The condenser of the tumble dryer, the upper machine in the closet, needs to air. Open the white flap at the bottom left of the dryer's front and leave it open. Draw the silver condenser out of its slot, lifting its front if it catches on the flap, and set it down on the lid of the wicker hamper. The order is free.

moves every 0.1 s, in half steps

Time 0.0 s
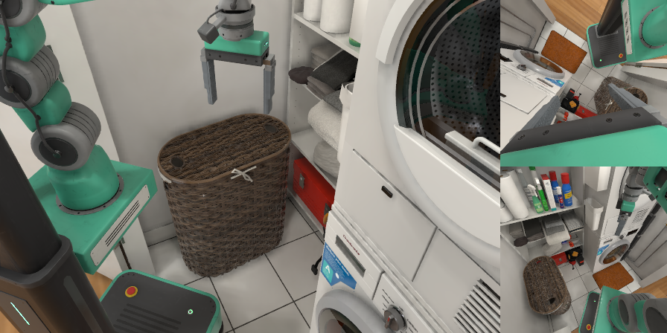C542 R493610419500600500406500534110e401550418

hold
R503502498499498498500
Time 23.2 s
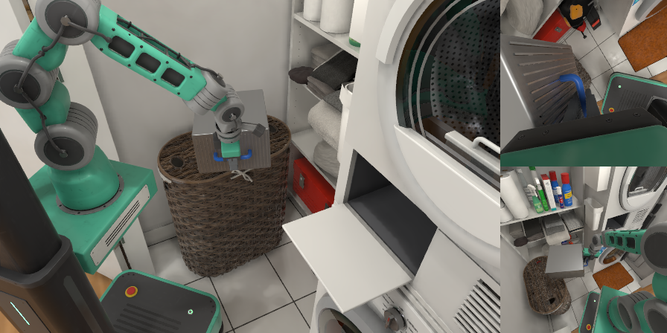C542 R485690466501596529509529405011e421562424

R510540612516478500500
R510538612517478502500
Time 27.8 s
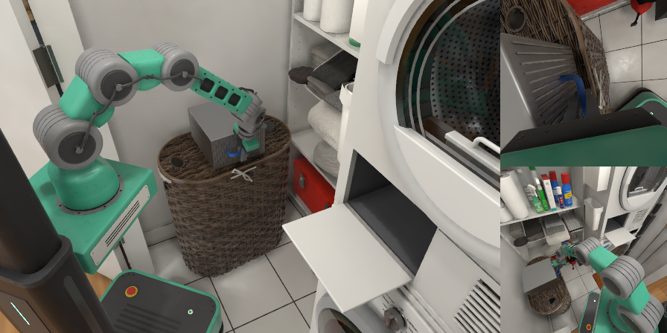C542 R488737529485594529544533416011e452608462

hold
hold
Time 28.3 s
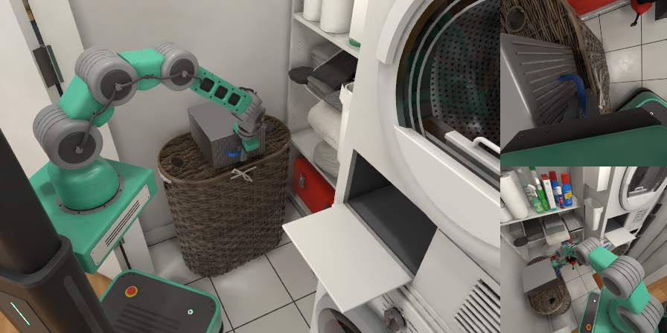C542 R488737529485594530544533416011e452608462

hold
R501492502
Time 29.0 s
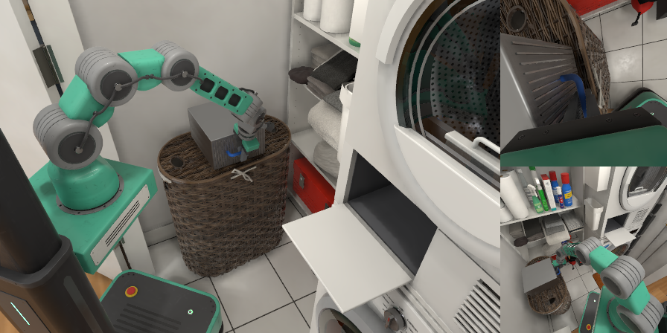C542 R488736529485594530544534417011e452608462

R499500503497500499507
R498500501
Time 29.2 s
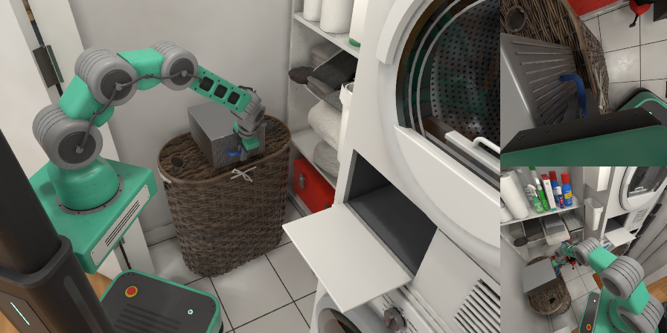C542 R488737530486595528544532416011e451608463

hold
hold
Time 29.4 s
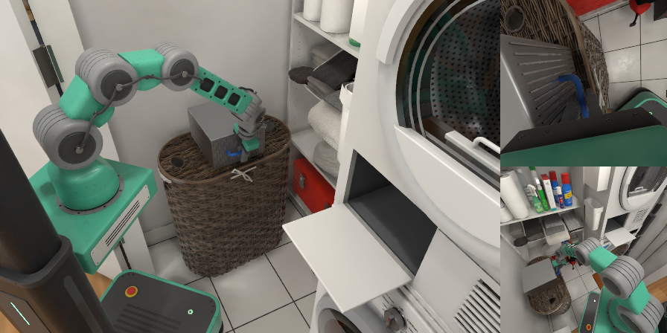C542 R488737529486595529544532416016e451608462

hold
hold
hold
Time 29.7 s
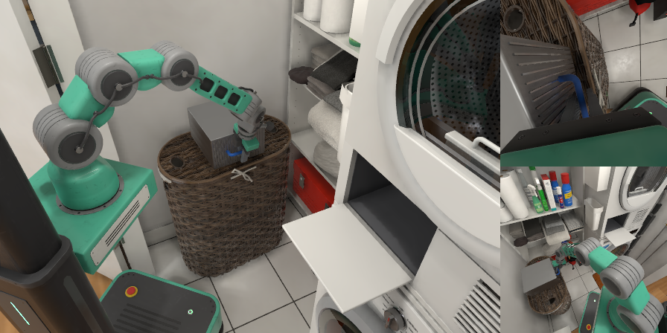C542 R488737529486595528544532416018e451608462

R498498501495500496500
R500496500489498493500
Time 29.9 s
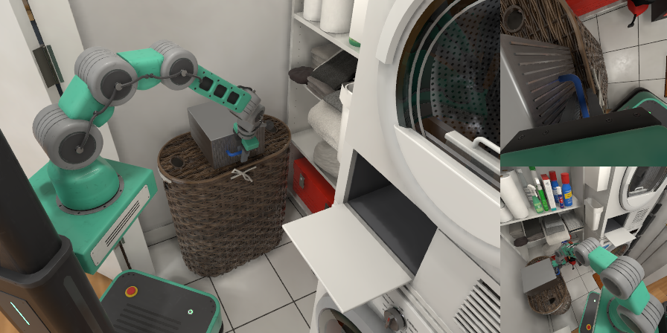C542 R488737529488596526544529415017e451608463

R501480495487498494500
R504460491492500498503
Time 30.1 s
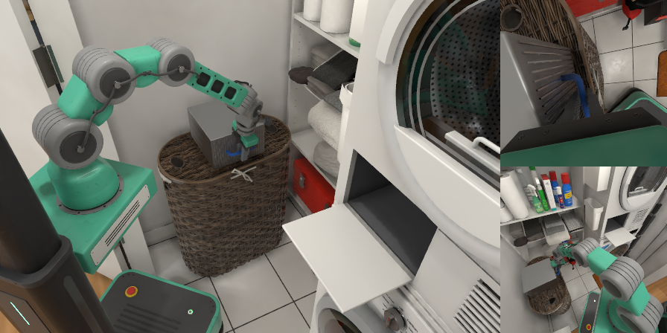C542 R488734529489597522546524414018e449606464

R507442484497500499500
R508434479498500501525
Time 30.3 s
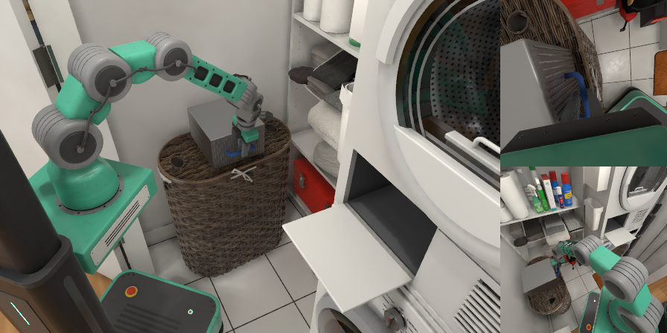C542 R489730528490597521545524414018e448602463

R514418469
R521404460498500501540
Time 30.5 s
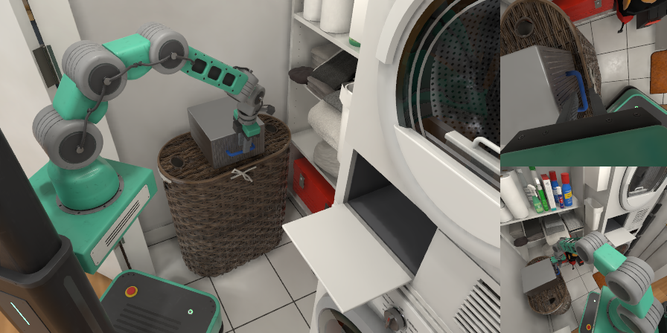C542 R490722525489597521545524414026e447596460

R522398455500500500540
R524400454500500500540
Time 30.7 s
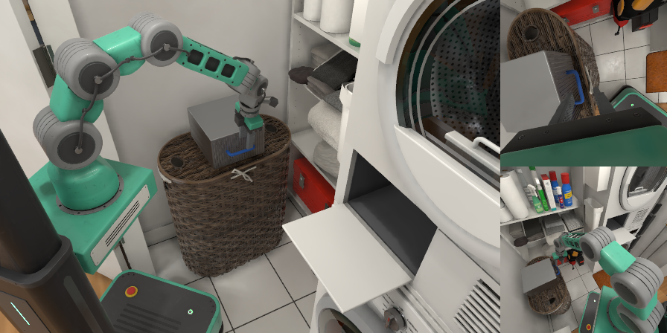C542 R493709519490597522545524414048e446589456

R520414458498500501536
R516432468
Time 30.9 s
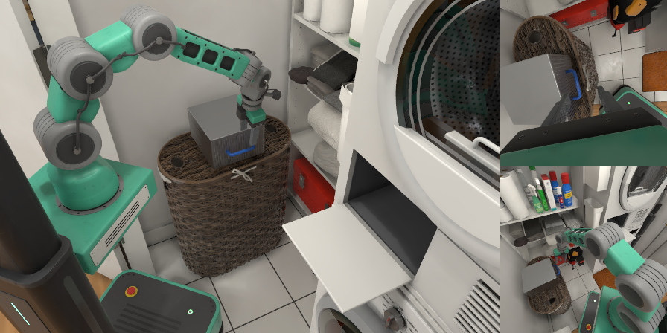C542 R495701515490597522545524414066e444583452

R510460482
R503486494
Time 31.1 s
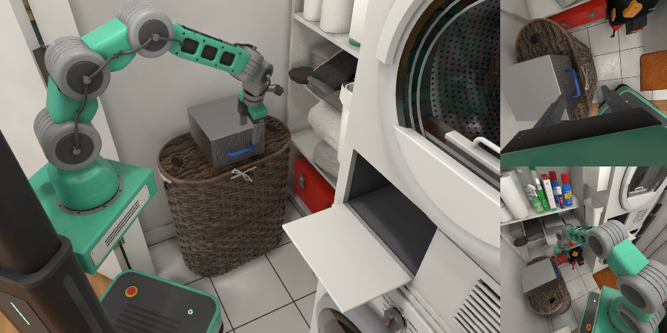C542 R496697514490597521545524414080e443581450

hold
R500500500
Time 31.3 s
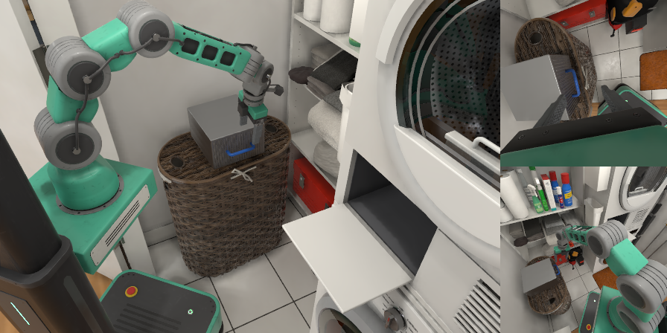C542 R496697514489597521545523414080e443581450

hold
hold
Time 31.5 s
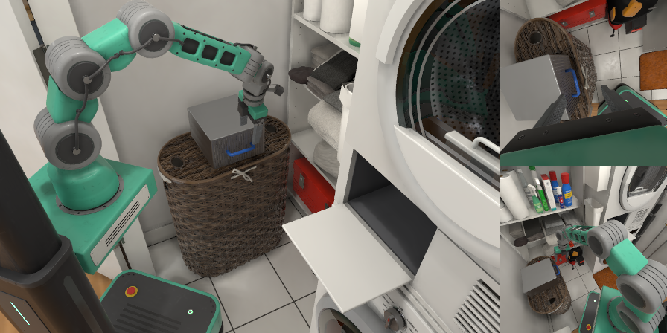C542 R496697514489597521545523414080e443581450

hold
hold
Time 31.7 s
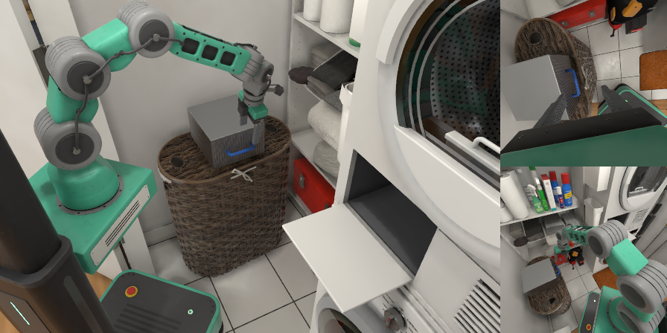C542 R496697514489597521545523414080e443581450

hold
hold
